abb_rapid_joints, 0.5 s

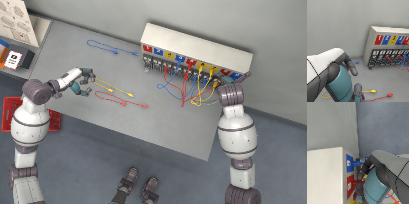R joints 61 24 -45 83 37 -90 154, 865 -116 251, 59 53 -61, -9 -71 -70, 0, tips 23 44 133, 27 72 136, 9 56 79. L joints 6 42 22 114 68 -79 30, 550 434 268, 6 -60 -80, -98 -19 7, 14, tips 24 -34 133, 26 -82 136, 9 -54 93. Torso joints 567. Base. Camera 463 57 1286, 14 7 -99, 43 -90 -1
T_ROB_R: MoveAbsJ [61.2,24.0,-45.0,82.6,36.7,-90.0,153.9], vmax, fine, tool0;
T_ROB_R: g_MoveTo 0.0;
T_ROB_R: Set_thumb [22.7,44.2,133.2];
T_ROB_R: Set_index [26.9,71.8,136.0];
T_ROB_R: Set_middle [9.0,55.9,78.5];
T_ROB_L: MoveAbsJ [6.0,42.3,22.3,114.3,68.0,-78.7,30.3], vmax, fine, tool0;
T_ROB_L: g_MoveTo 13.7;
T_ROB_L: Set_thumb [24.2,-34.3,133.4];
T_ROB_L: Set_index [26.0,-82.3,135.6];
T_ROB_L: Set_middle [8.7,-54.4,92.9];
Set_torso [566.6];
Set_base [0.0,0.0,0.0];

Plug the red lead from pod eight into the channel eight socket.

T_ROB_R: MoveAbsJ [61.5,23.5,-45.0,81.3,36.8,-89.6,153.0], vmax, fine, tool0;
T_ROB_R: Set_thumb [27.8,69.5,118.0];
T_ROB_R: Set_index [32.8,47.0,119.1];
T_ROB_R: Set_middle [9.0,55.9,79.5];
T_ROB_L: MoveAbsJ [6.2,42.3,22.0,113.9,68.0,-78.7,30.2], vmax, fine, tool0;
T_ROB_L: Set_thumb [24.0,-33.7,133.4];
T_ROB_L: Set_index [25.5,-82.4,135.3];
T_ROB_L: Set_middle [8.7,-54.0,92.1];
Set_base [-0.1,0.0,0.0];
